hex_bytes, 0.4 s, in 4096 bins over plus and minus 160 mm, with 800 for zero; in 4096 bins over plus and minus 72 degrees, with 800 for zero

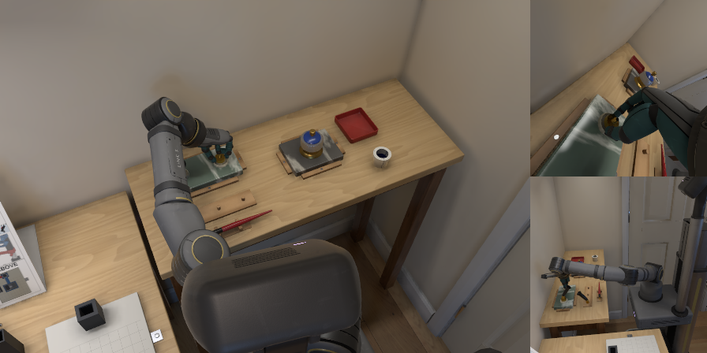R -123 900 735, 0 100 1, 95 -1 32, 9, tips 12 24 104, 14 55 105, 5 37 53. Base. Camera 941, -1 80 60, 100 2 0

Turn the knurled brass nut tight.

80A804801805806460D787E577481D800873817800800800800800800
